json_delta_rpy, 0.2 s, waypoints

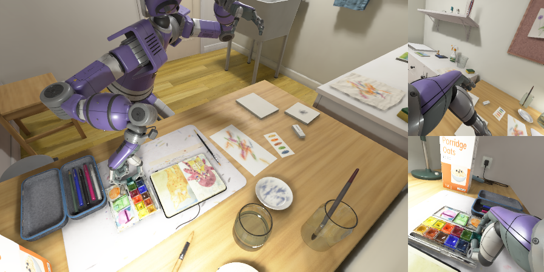R 245 -596 12, 25 -23 -94, -68 -74 0, 7, tips 19 31 106, 19 61 107, 6 45 65, -10 42 57. L 470 55 302, 23 -76 -60, -97 -20 -11, 96, tips 15 12 123, 21 -106 124, 4 -106 125, -13 -107 122. Camera 568 -863 567, -21 68 -70, 95 30 1

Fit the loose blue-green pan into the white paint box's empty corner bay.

{"right": {"position": {"x": 0.0, "y": 0.0, "z": -1.0}, "rotation": {"roll": 0.1, "pitch": 0.1, "yaw": 0.0}, "grip": 0.08, "thumb": {"thumb_x": 0.0, "thumb_y": -1.0, "thumb_z": 0.0}, "index": {"index_x": 0.0, "index_y": 1.0, "index_z": 0.0}, "middle": {"middle_x": 0.0, "middle_y": 0.1, "middle_z": 0.0}, "ring": {"ring_x": 0.0, "ring_y": 0.0, "ring_z": -0.1}}, "left": {"position": {"x": 0.1, "y": -0.3, "z": 0.0}}}
